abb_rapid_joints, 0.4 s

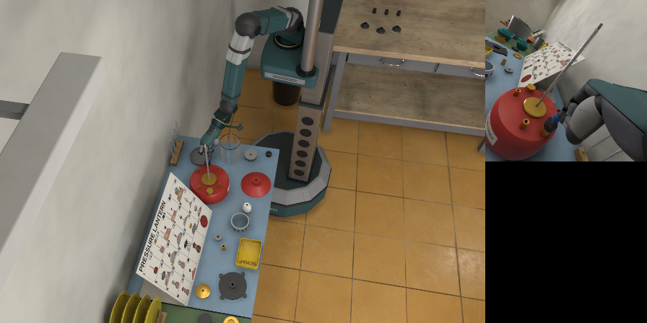R joints -69 56 109 -42 6, 263 575 143, 6 35 -94, 42 84 34, 0, tips 22 44 81, 17 49 125, 6 43 74. Torso joints 785. Base. Camera -226 1664 1763, 17 -56 -81, -96 -29 0
MoveAbsJ [-68.7,55.7,108.9,-41.7,6.2], vmax, fine, tool0;
g_MoveTo 0.0;
Set_thumb [21.6,43.9,80.7];
Set_index [17.0,48.7,124.7];
Set_middle [6.2,43.4,74.4];
Set_torso [785.1];
Set_base [0.0,0.0,0.0];

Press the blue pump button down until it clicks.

MoveAbsJ [-68.8,53.3,110.1,-39.8,6.2], vmax, fine, tool0;
Set_thumb [21.5,43.9,80.7];
Set_index [18.1,44.5,123.6];
Set_middle [6.2,43.4,74.3];
